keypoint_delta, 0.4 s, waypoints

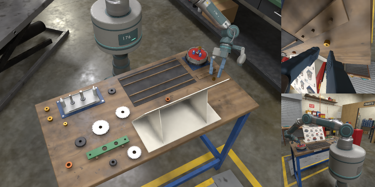R 422 1040 999, -26 70 -67, 93 0 -36, 27. Base. Camera 1084, -1 77 64, 100 1 0

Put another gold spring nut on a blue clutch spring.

R499526497501499500501499500 B500501500
